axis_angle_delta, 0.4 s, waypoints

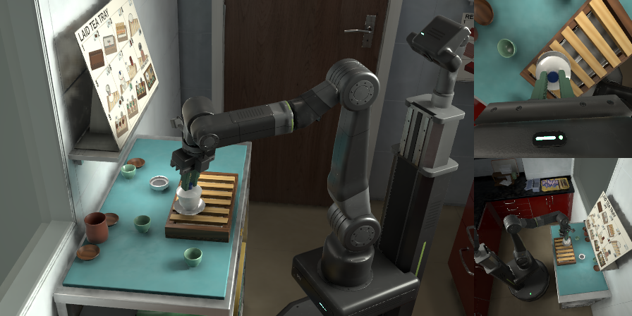R 476 -191 140, 7 -20 -98, -95 -32 0, 19. Base. Camera 884 890 927, -39 -76 -52, -90 44 2

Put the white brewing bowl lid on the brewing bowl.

position: 0.0 0.0 0.0; gripper: 3.5
base: 0.0 0.0 0.0
